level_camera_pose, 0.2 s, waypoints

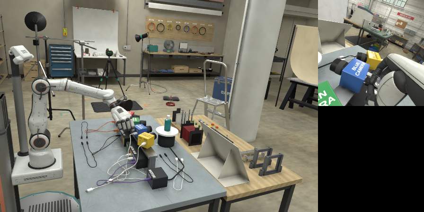R -139 681 1468, 32 95 0, 55 -19 -81, 0, tips 24 53 155, 26 78 157, 9 64 88, -14 62 79, -31 60 72. Base. Camera 836, 2 31 95, 100 -8 0
R465670617532595500555481419000t500500500i500500500m500500500r500500500l500500500 B500500500

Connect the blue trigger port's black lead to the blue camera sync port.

R467670619532595499554481418000t503517491i503483489l501500500
